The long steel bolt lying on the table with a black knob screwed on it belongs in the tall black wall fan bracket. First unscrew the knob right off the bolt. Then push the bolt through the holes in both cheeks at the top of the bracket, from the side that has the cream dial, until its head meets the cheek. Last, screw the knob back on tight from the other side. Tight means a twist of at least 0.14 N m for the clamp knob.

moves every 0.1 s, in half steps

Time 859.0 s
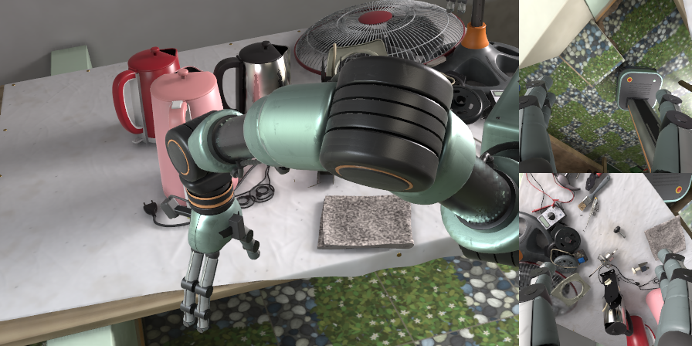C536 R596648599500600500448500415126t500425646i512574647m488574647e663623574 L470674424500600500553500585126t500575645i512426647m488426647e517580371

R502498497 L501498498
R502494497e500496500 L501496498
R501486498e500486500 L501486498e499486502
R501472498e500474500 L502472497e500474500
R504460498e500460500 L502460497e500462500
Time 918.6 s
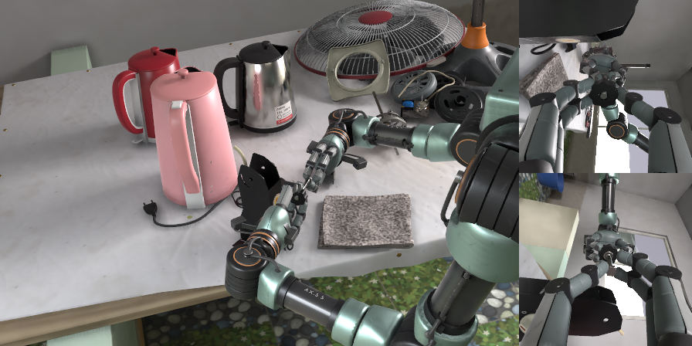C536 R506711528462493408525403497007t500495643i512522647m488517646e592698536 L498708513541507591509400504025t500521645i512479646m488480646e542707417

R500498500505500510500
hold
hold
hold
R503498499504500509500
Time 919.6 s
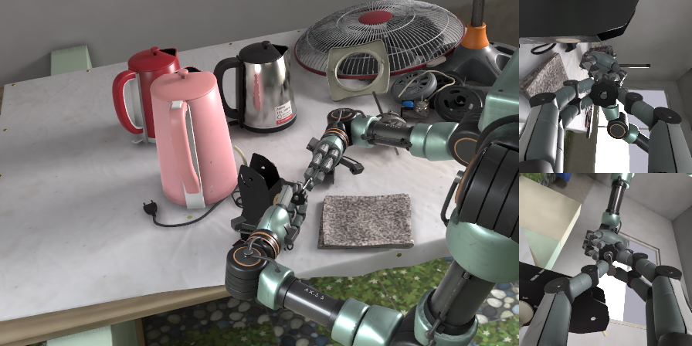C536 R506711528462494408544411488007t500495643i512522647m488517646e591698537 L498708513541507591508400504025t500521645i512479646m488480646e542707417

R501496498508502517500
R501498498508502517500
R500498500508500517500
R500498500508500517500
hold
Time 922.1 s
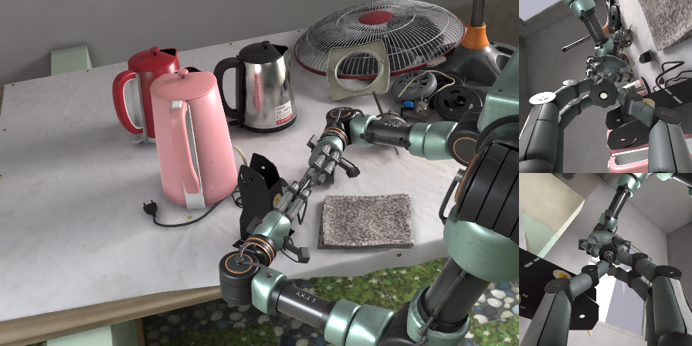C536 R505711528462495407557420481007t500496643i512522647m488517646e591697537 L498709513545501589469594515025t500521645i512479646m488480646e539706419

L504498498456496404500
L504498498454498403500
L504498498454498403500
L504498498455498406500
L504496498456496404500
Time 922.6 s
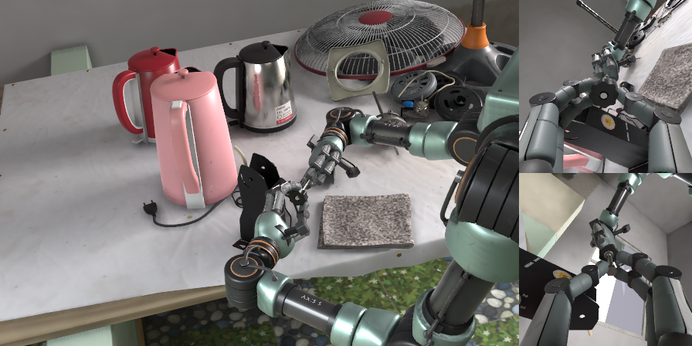C536 R505711528463495407557420481007t500496643i512522647m488517646e591697537 L498709513542499591554581476025t500521645i512479646m488480646e541707417

L504496498454496403500
L504496498457498410500
L501498498474498444500
hold
L501498498499500497500
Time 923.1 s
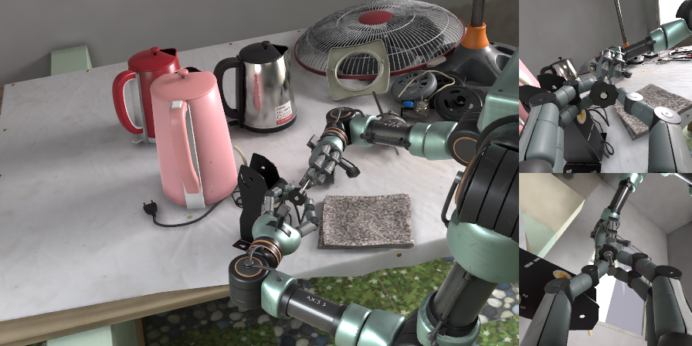C536 R505711528463495407557420481007t500496643i512522647m488517646e591697537 L498709512540500592586536463025t500521645i512479646m488480646e543708417

hold
L501496498500500500500t500482493i500516495m500514495
Lt500494498i500505499m500505499
Lt500501500i500499500m500499500
R503498499 Lt500502500i500498500m500498500
L503498499t500503500i500497500m500497500
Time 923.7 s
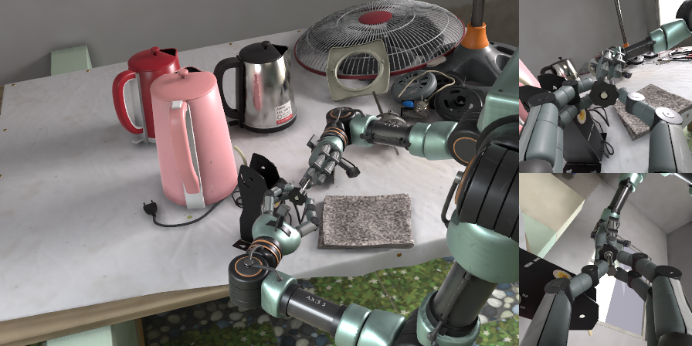C536 R506711528462495407557420481007t500496643i512522647m488517646e591697537 L498708512540500592586536463029t500524645i512477647m488478647e543708417

Lt500503500i500496500m500496500
Lt500511500i500490500m500487500
Lt500511500m500489500
Lt500508500m500492500
Lt500503500
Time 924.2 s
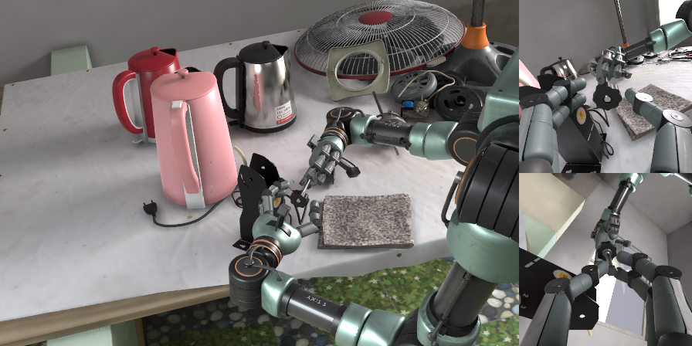C536 R506711528462495407557420481007t500496643i512522647m488517646e591697537 L499708512540500592586536463051t500535645i512467647m488466647e543708417

hold
hold
L501500498509498512500
L504502498519496530500
L505506496531496559500
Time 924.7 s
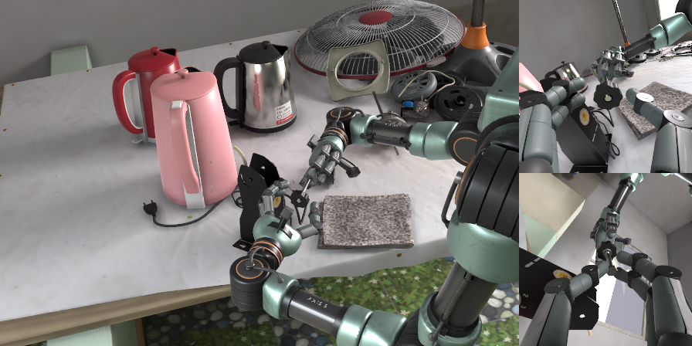C536 R506711528462495407557420481007t500496643i512522647m488517646e591697537 L499709512539498592582546467052t500535645i512466647m488466647e544708416

L504506498543494583500
L503506499547494595500
L500504500546496597500
L500500500545496598500
L501500498544494600500
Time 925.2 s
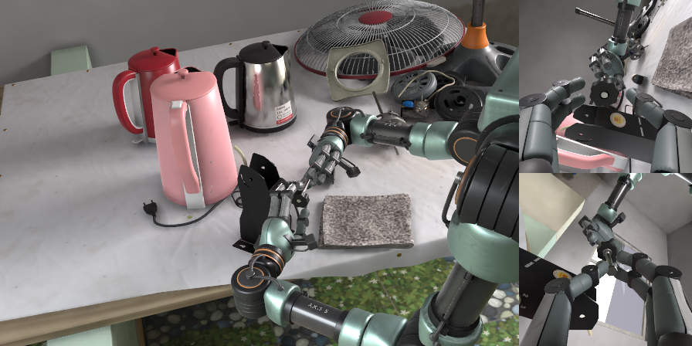C536 R506711528462495407557420481007t500496643i512522647m488517646e591697537 L499710512538493592526597497052t500535645i512466647m488466647e544708416

L501498498543492602500
L500496500543492602500
L500496500541492601500
L500498500543492602500
L501498498541492601500
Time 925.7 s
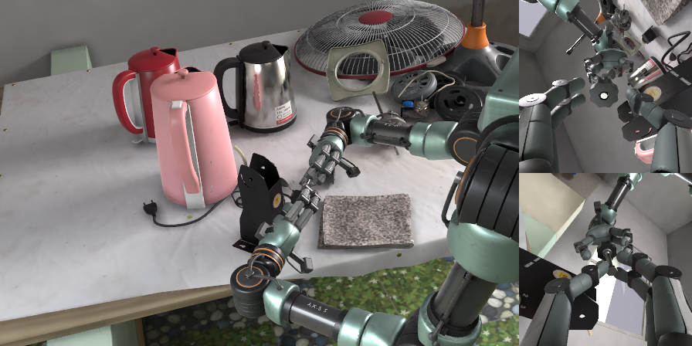C536 R506711528462495407557420481007t500496643i512522647m488517646e591697537 L499710513539493592432565534052t500535645i512466647m488466647e543708417

L501496498541494601500
L501496498539494600500
L501496498541492601500
L501498498544492600500
L501496498542494599500
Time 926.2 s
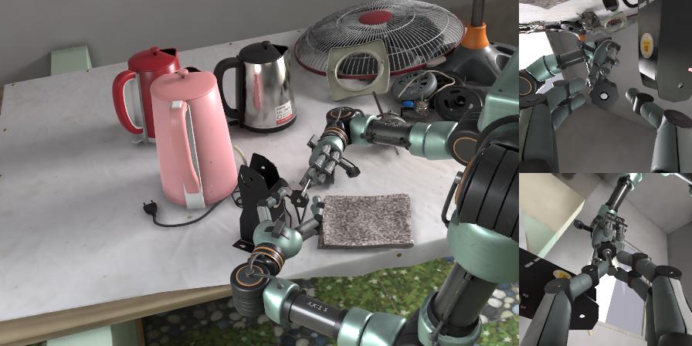C536 R506711528462495407557420481007t500496643i512522647m488517646e591697537 L498710512539494592409480537052t500535645i512466647m488466647e543708416

L501496498542492599500
L504496498541492601500
L504498498541492601500
L504498498543492602500
L503498499542494599500
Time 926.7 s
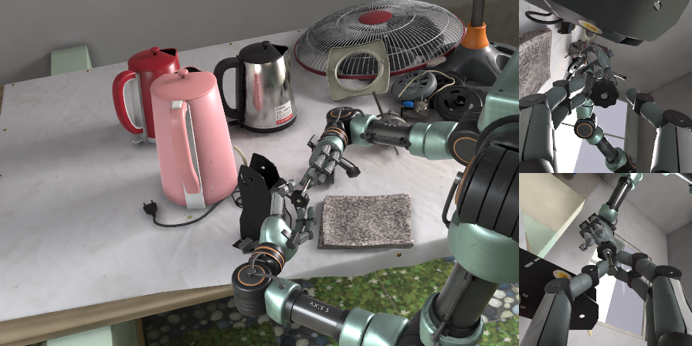C536 R506711528463495407557420481007t500496643i512522647m488517646e591697537 L499709512538494592474403504052t500535645i512466647m488466647e544708416

L503498499542494599500
L501498498541492601500
L502500497540492598500
L504500498540494598500
L504500498541494601500
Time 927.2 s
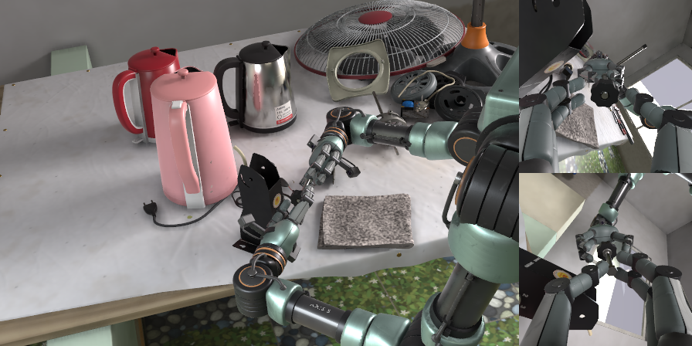C536 R506711528462495407557420481007t500496643i512522647m488517646e591697537 L499710512538494592561427470052t500535645i512466647m488466647e545708416

L501498498542492599500
L501498498540494591500
L501500498525496558500
L501500498508498521500
hold
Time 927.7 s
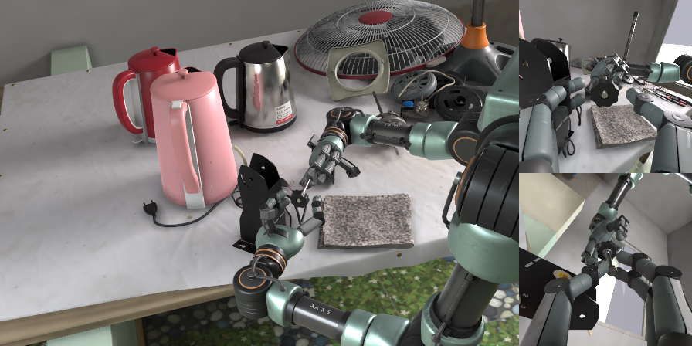C536 R506711528462495407557420481007t500496643i512522647m488517646e591697537 L499710512537493592591486462052t500535645i512466647m488466647e545708416

L503498499500500500500
Lt500496500i500504500m500504500
Lt500488500i500512500m500512500
Li500512500m500512500
Lt500488500i500512500m500512500
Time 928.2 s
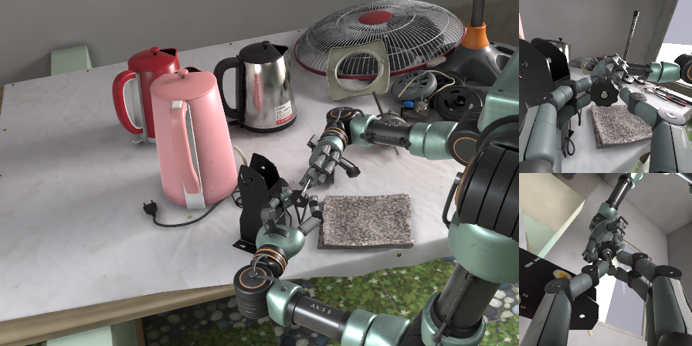C536 R506711528462495407557420481007t500496643i512522647m488517646e591697537 L499710512537493592591486462032t500525645i512476647m488476647e545708416

Lt500496499i500503499m500504499
Lt500488496i500510497m500509497
Lt500479491i500517494m500515494
Lt500475489i500520492m500518493
L501498498499500497500t500475489i500522492m500519493
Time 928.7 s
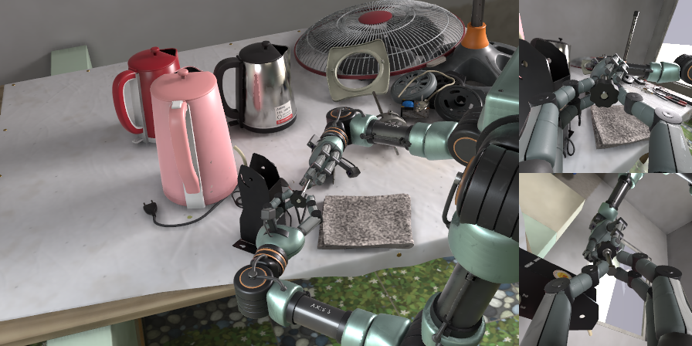C536 R506711528463495407557420481007t500496643i512522647m488517646e591697537 L499710512537493592591486462025t500521644i512478646m488479646e545708416

L501498498492502483500m500519493
L501498498484502462500
L499496497473504434500
L501496498463506411500
L499496497460508402500
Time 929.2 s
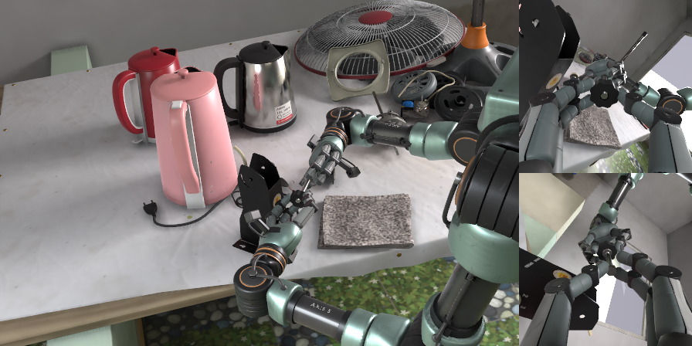C536 R506711528462495407557420481007t500496643i512522647m488517646e591697537 L499710512537494593567432468025t500521644i512479646m488480646e545708416

L499498497457508398500
L501498498459506399500
L501498498458506397500t500475489i500522492m500520493
L501498498457508398500
L498498499456508400500
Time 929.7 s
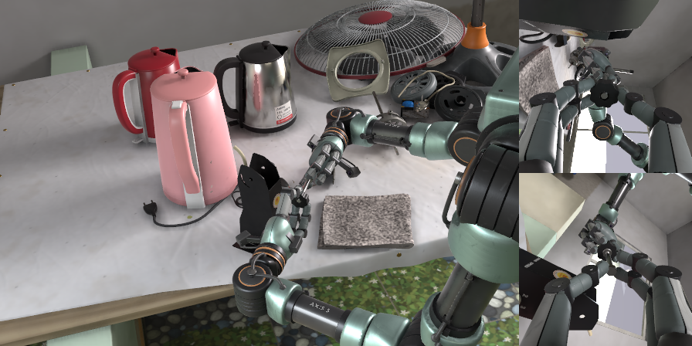C536 R506711528462495407557420481007t500496643i512522647m488517646e591697537 L499709512538494592480402502025t500521644i512479646m488480646e544708416

L498498499457508398500
L501498498459508399500t500477490i500520492m500518493
L501500498459508399500t500481492i500517494m500514495
L501500498458508401500t500481493
L501498498458508401500
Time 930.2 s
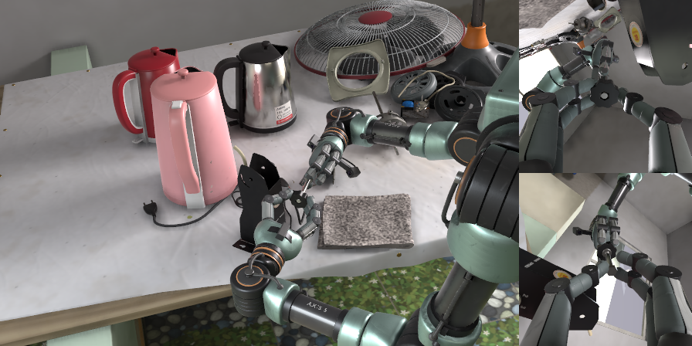C536 R506711528463495407557420481007t500496643i512522647m488517646e591697537 L499710512539494592413465534025t500521645i512479646m488480646e544708416

L501498498455508397500
L501500498457508398500
L501500498457508398500
L502498497457508398500
L502498497457508398500
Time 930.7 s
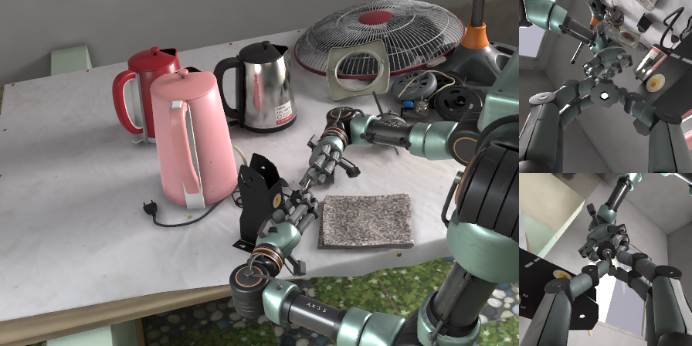C536 R506711528463495407557420481007t500496643i512522647m488517646e591697537 L499710512539493592429562534025t500522645i512479646m488480646e543708417

L502500497457508398500
L501500498457508398500
L501498498457506398500
L504498498459506399500
L504498498458508397500
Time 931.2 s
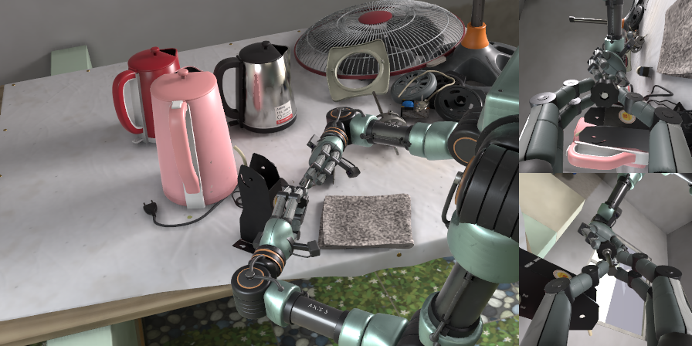C536 R506711528462495407557420481007t500496643i512522647m488517646e591697537 L499710512538493592514599502025t500522645i512479646m488480646e544708416

L502498497459508399500
L502498497458508401500
L502498497459508399500
L502498497457506398500
L501498498460506405500
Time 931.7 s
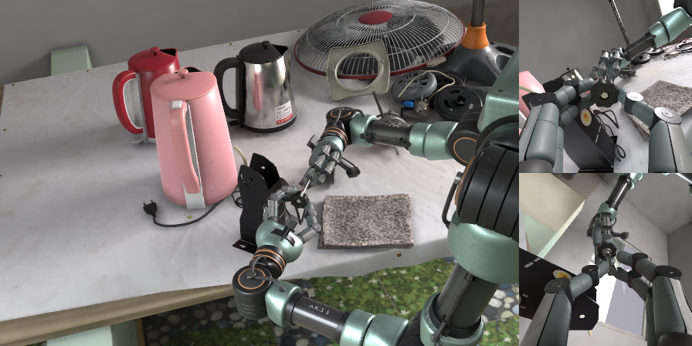C536 R506711528462495407557420481007t500496643i512522647m488517646e591697537 L499710512538493592585542468025t500522645i512479646m488480646e544708416

L501496498476504440500
L501498498492502479500
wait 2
Lt500486495i500513496m500510497
Lt500495499i500504499m500503499
Lt500501500i500499500m500499500
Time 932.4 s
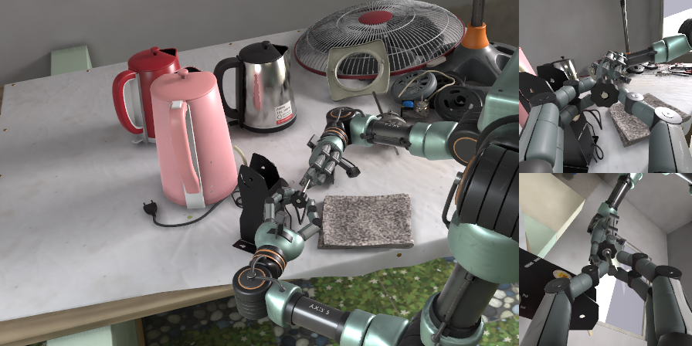C536 R506711528462495407557420481007t500496643i512522647m488517646e591697537 L499710512538493592591524465026t500522645i512478646m488480646e544708416

Lt500502500i500498500m500498500
Lt500503500i500497500m500497500
Lt500504500i500496500m500496500
Lt500511500i500489500m500489500
Li500491500
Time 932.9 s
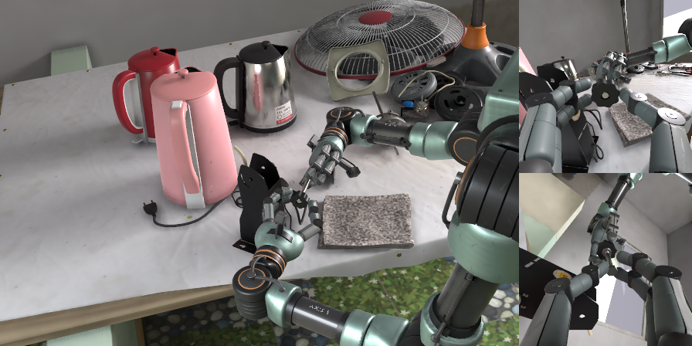C536 R506711528462495407557420481007t500496643i512522647m488517646e591697537 L499710512538493592591524465037t500528645i512473647m488474646e544708416

Lt500507500
hold
hold
Lm500499500
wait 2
L503498499506498513500
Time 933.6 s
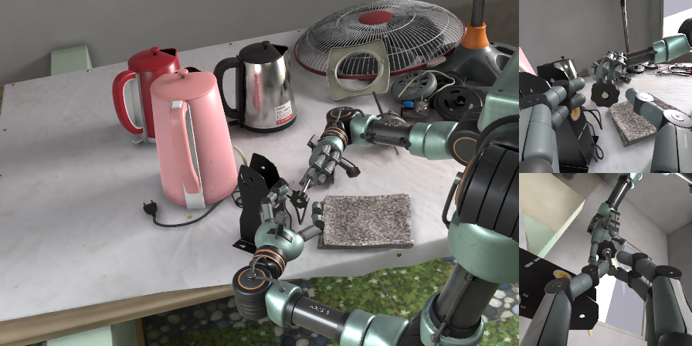C536 R506711528462495407557420481007t500496643i512522647m488517646e591697537 L499710512538493592590525465051t500535645i512466647m488466646e544708416

L503498499515496533500
L503500499528494562500
L501500498537492584500
L501500498542492596500
L500498500542492599500
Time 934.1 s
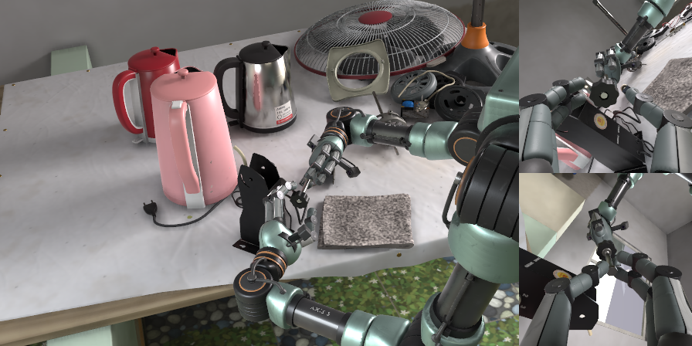C536 R506711528462495407557420481007t500496643i512522647m488517646e591697537 L499710512538491592553584487051t500535645i512466647m488466646e545708416

L500498500541492601500
L501500498541490601500
L501500498543490602500
L501498498542490599500
L500496500541490601500
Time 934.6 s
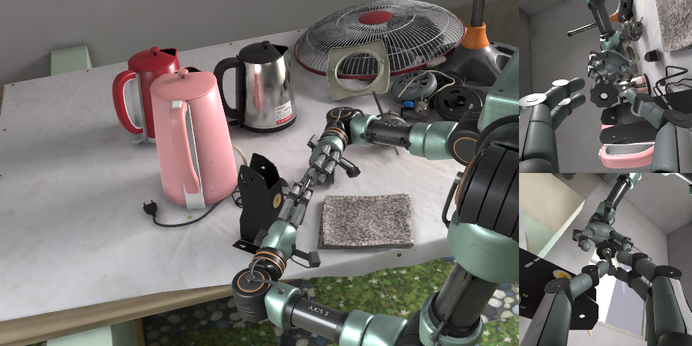C536 R506711528462495407557420481007t500496643i512522647m488517646e591697537 L499710512538490592464590524051t500535645i512466647m488466646e544708416

L500496500540490602500
L500496500541490601500
L501498498541492601500
L501498498540492598500
L501496498541490601500
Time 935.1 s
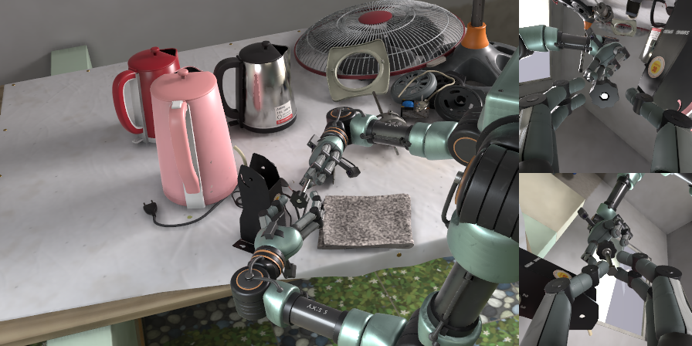C536 R506711528462495407557420481007t500496643i512522647m488517646e591697537 L499710512539492592409512539051t500535645i512466647m488466646e543708416

L501496498541490601500
L501498498541490601500
L501498498541490601500
L502496497541490601500
L504496498542492599500
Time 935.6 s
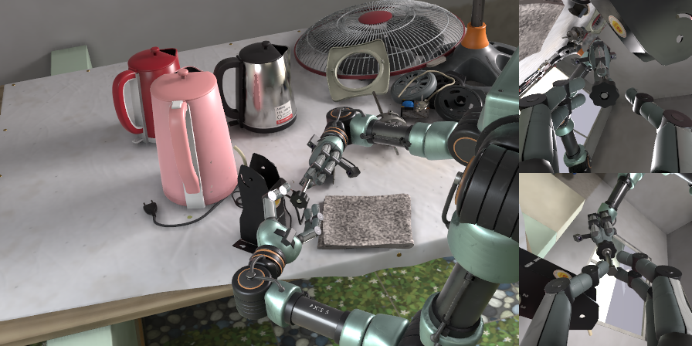C536 R506711528462495407557420481007t500496643i512522647m488517646e591697537 L499710512538492592440422518051t500535645i512466647m488466646e544708416

L503498499541492601500
L503498499540490598500
L503498499541490601500
L502498497542490599500
L502498497542490599500
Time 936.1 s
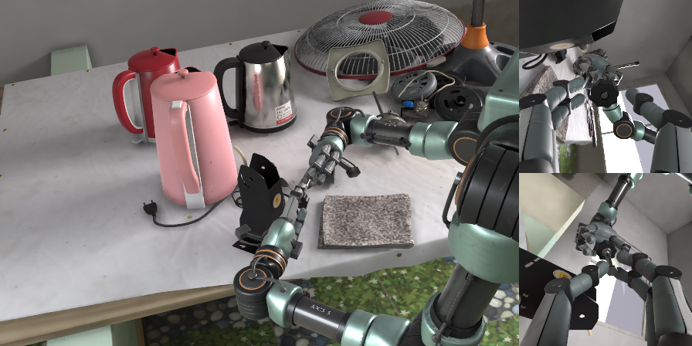C536 R506711528462495407557420481007t500496643i512522647m488517646e591697537 L499710512537492593528406480051t500535645i512466647m488466646e545708416

L501500498543490602500
L503498499539492600500
L503498499541490601500
L503498499538492594500
L501500498524494557500
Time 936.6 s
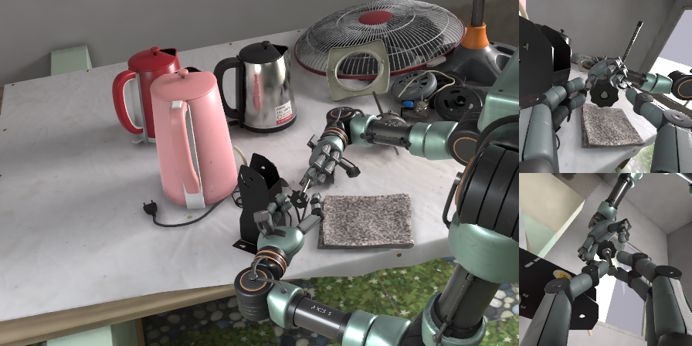C536 R506711528462495407557420481007t500496643i512522647m488517646e591697537 L499710512537491593586467462051t500535645i512466647m488466646e545708416

L501498498508498521500
hold
hold
Lt500496500i500504500m500504500
Lt500488500i500512500m500512500
Li500512500
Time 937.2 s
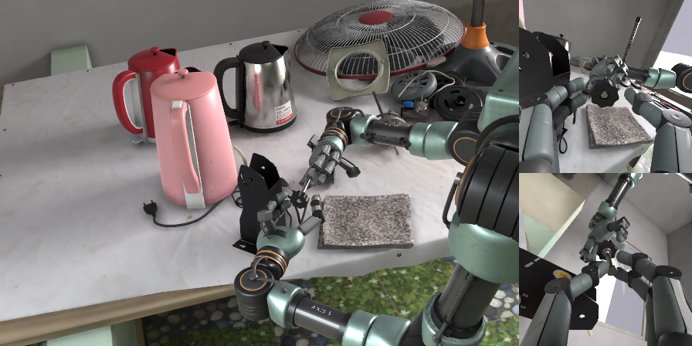C536 R506711528462495407557420481007t500496643i512522647m488517646e591697537 L499710512537492593589476462044t500531645i512470647m488470646e545708416

Lt500488500i500512500m500512500
Lt500496499i500503499m500502499
Lt500487496i500510497m500509498
Lt500477489i500517493m500517493
Lt500472486i500522491m500523491
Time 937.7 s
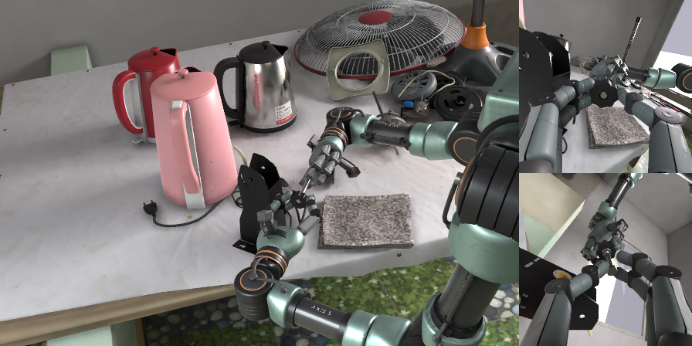C536 R506711528463495407557420481007t500496643i512522647m488517646e591697537 L499710512537492593589476462026t500521645i512479646m488478646e545708416

L501498498499500497500
L501498498494502482500t500473487i500523491m500524491
L501498498485504463500
L501498498474506435500
L501498498465508412500
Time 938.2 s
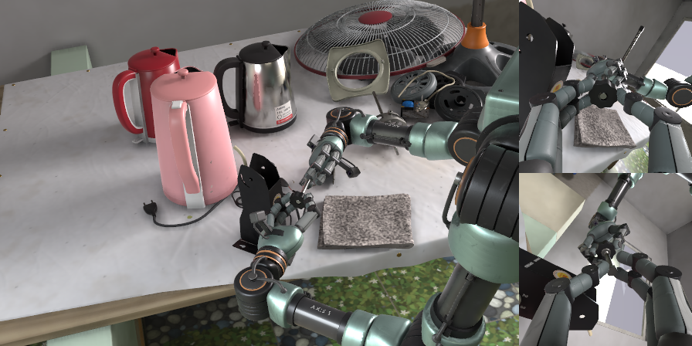C536 R506711528462495407557420481007t500496643i512522647m488517646e591697537 L499710512537491593578449464024t500520644i512479646m488478646e545708416

L501498498460510402500
L499496497458510401500
L499496497458508401500
L499498497459508399500
L501498498460510398500
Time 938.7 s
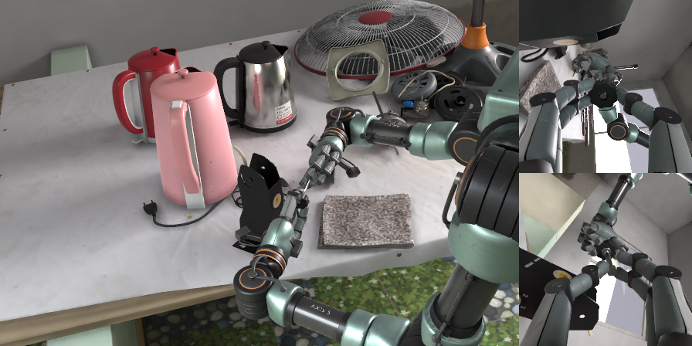C536 R506711528462495407557420481007t500496643i512522647m488517646e591697537 L499710512537492593510401488024t500520644i512479646m488478646e545708416

L501498498459510399500
L499498497457510398500
L499498497459510399500
L499500497460510402500
L501500498460508402500
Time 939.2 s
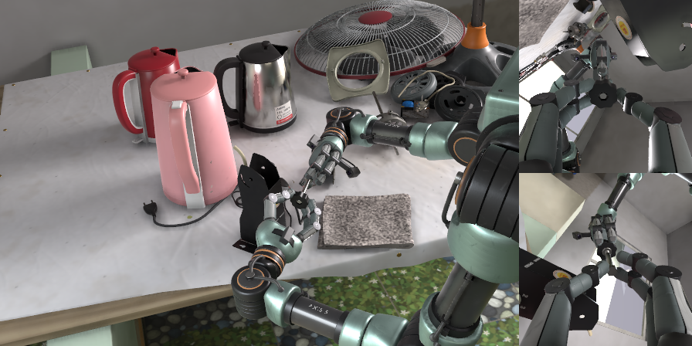C536 R506711528463495407557420481007t500496643i512522647m488517646e591697537 L499710512538492592421445528024t500520644i512479646m488478646e544708416

L501498498458508401500
L501498498459510399500
L501500498459510399500
L501500498459510399500
L501500498460510402500
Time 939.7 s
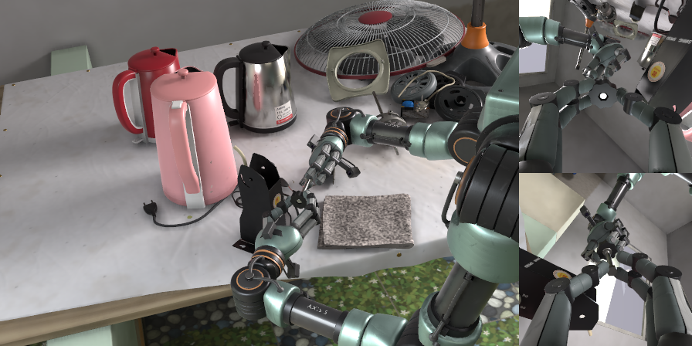C536 R506711528463495407557420481007t500496643i512522647m488517646e591697537 L498710512538492592417541538024t500520644i512479646m488478646e544708416

L502498497460510402500
L502498497459510399500
L502500497459508399500
L502500497460508402500
L502498497459510399500
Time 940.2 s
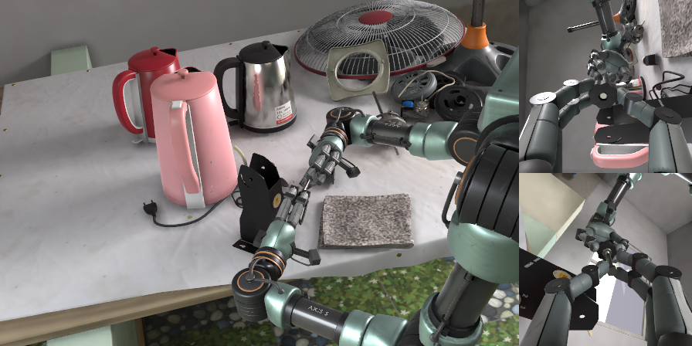C536 R506711528463495407557420481007t500496643i512522647m488517646e591697537 L499710512538491592490599514024t500520644i512479646m488478646e544708416

L501498498461510400500
L501498498460510402500
L502498497458510401500
L502498497459510399500
L502498497459508399500
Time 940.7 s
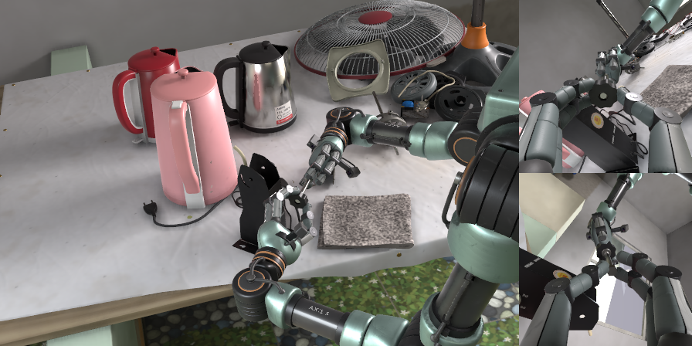C536 R506711528462495407557420481007t500496643i512522647m488517646e591697537 L499710512538491592573565477024t500520644i512479646m488478646e544708416

L502498497462508406500
L502498497476506440500
hold
L501498498
Lt500474488m500525490
Lt500480492i500517494m500519493
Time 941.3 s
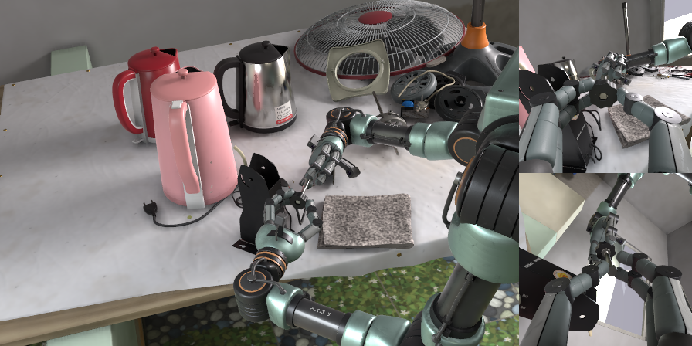C536 R506711528462495407557420481007t500496643i512522647m488517646e591697537 L499710512537491592591522466024t500520644i512479646m488478646e545708416

Lt500493498i500506499m500507499
Lt500501500i500499500m500499500
Lt500502500i500498500m500498500
Lt500502500i500497500m500497500
Lt500503500i500496500m500496500
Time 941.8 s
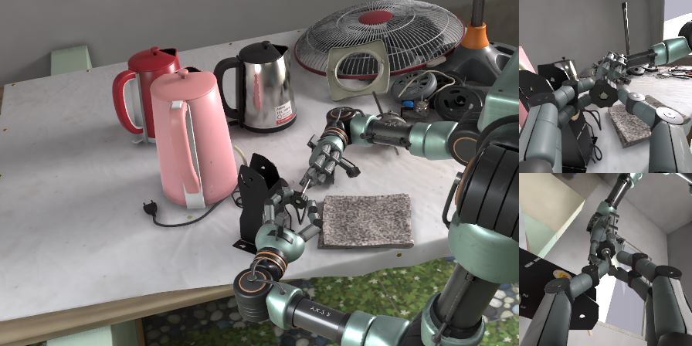C536 R506711528462495407557420481007t500496643i512522647m488517646e591697537 L499710512537491592591522465030t500523645i512477646m488475646e545708416

Lt500510500i500490500m500491500
Lm500493500
hold
Lm500498500
hold
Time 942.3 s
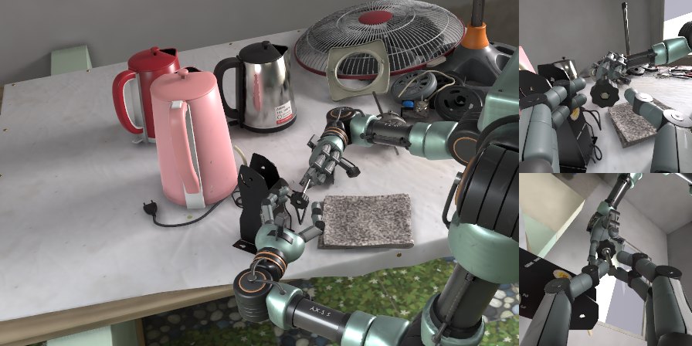C536 R506711528462495407557420481007t500496643i512522647m488517646e591697537 L499710512537491592591522465049t500533645i512467646m488468646e545708416

hold
L501498498506498513500t500501501
L503498499515496533500
L503500499527494559500
L503500499537490584500
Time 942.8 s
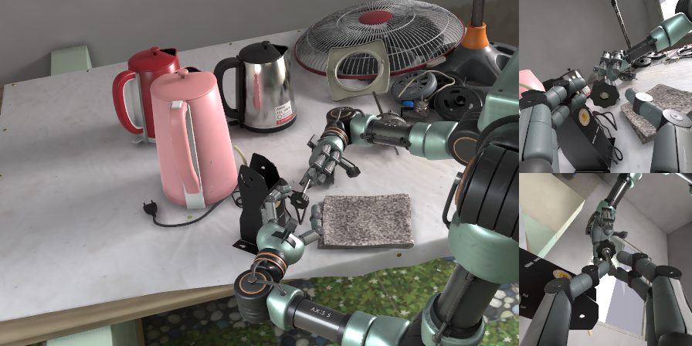C536 R506711528462495407557420481007t500496643i512522647m488517646e591697537 L499710512537489592580554474050t500534646i512467646m488467646e545708416

L501500498542488596500
L501500498543490602500
L500500500540490598500
L500498500540488598500
L501498498543488602500
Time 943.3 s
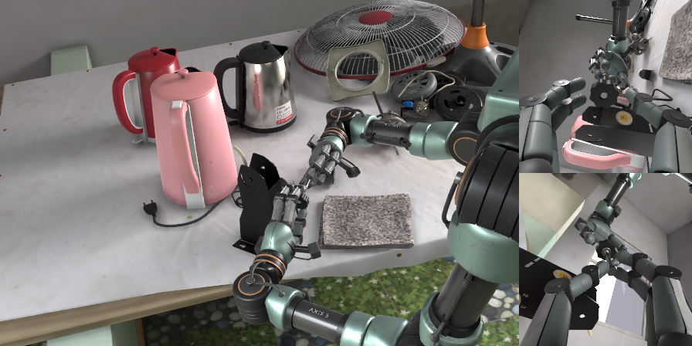C536 R506711528462495407557420481007t500496643i512522647m488517646e591697537 L499711512538488592502599512050t500534646i512467646m488467646e544708416

L501498498541488601500
L500498500539488600500
L500498500539488600500
L501496498541488601500
L501496498541488601500
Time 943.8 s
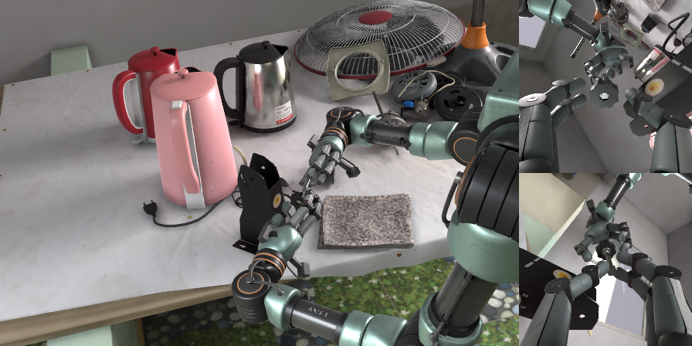C536 R506711528462495407557420481007t500496643i512522647m488517646e591697537 L499711512538489592422550538050t500534646i512467646m488467646e544708416

L501498498539488600500
L501498498539488600500
L501496498540490598500
L501496498542490599500
L501496498541488601500
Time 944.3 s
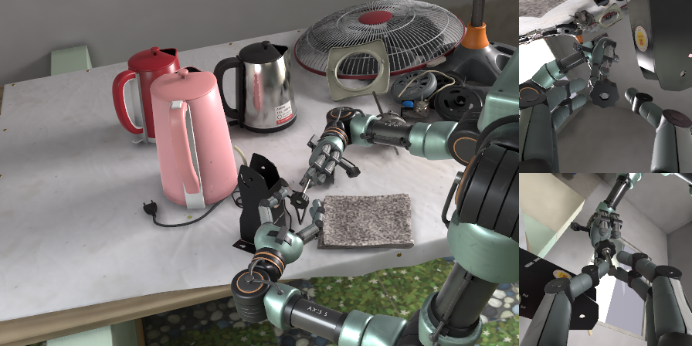C536 R506711528462495407557420481007t500496643i512522647m488517646e591697537 L499710512538490592416454530050t500534646i512467646m488467646e544708416

L501498498541488601500
L504498498540488598500
L504498498541488601500
L503498499543488602500
L501498498542488599500
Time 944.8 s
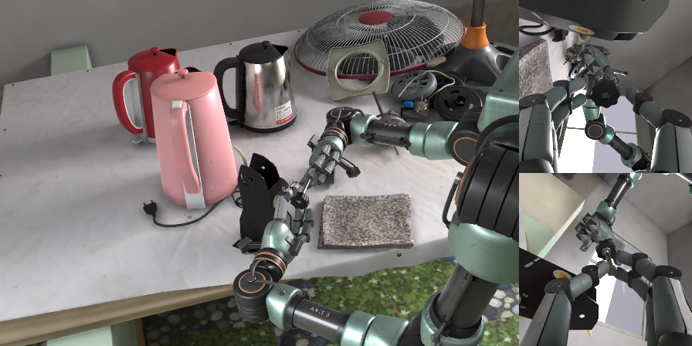C536 R506711528462495407557420481007t500496643i512522647m488517646e591697537 L499710512537490592488401494050t500534646i512467646m488467646e544708416

L501498498541488601500
L504498498539488600500
L504498498541488601500
L503498499541488601500
L501500498542488599500
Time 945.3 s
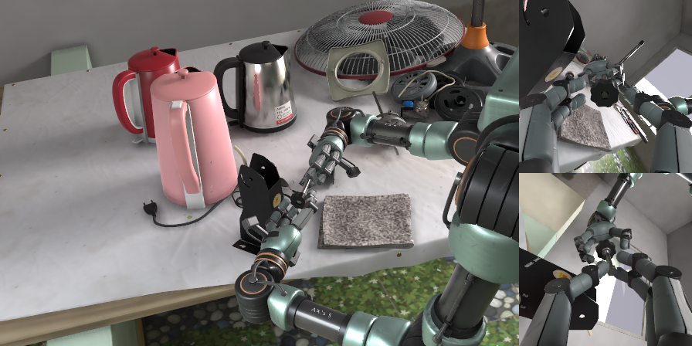C536 R506711528462495407557420481007t500496643i512522647m488517646e591697537 L499710512536489593571439465050t500534646i512467646m488467646e545708416

L501500498540490595500
L501498498524494560500
L501498498508498521500
hold
hold
Lt500495500i500504500m500504500
